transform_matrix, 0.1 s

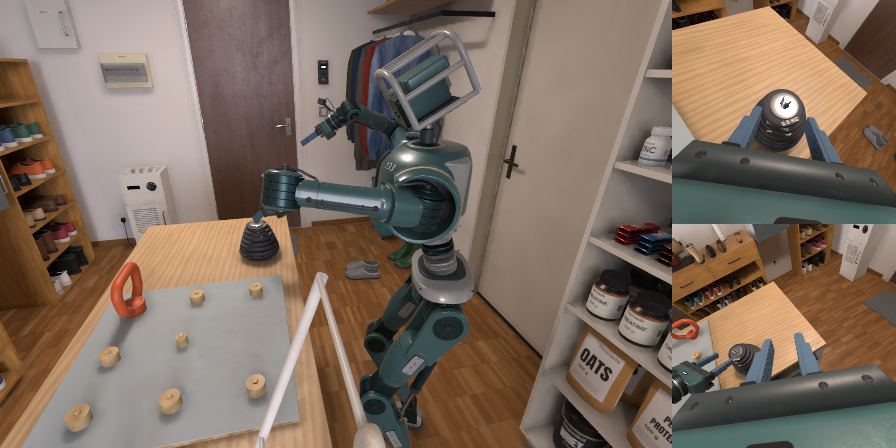R 444 -311 374, 82 1 -57, 0 -100 -1, 30. L 538 -56 169, 67 -38 -64, -49 -87 0, 60. Base. Camera 130 967 632, 14 -90 -42, -99 -15 -1
right matrix: 0.567 0.001 0.823 0.444 -0.011 -1.000 0.009 -0.311 0.823 -0.014 -0.567 0.374; gripper: 0.030
left matrix: 0.561 -0.492 0.665 0.538 -0.315 -0.870 -0.378 -0.056 0.765 0.002 -0.644 0.169; gripper: 0.060
base: 0.000 0.000 0.000

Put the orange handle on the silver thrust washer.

right matrix: 0.568 0.000 0.823 0.444 -0.011 -1.000 0.008 -0.311 0.823 -0.014 -0.568 0.374
left matrix: 0.563 -0.492 0.663 0.524 -0.316 -0.870 -0.377 -0.050 0.763 0.003 -0.646 0.194
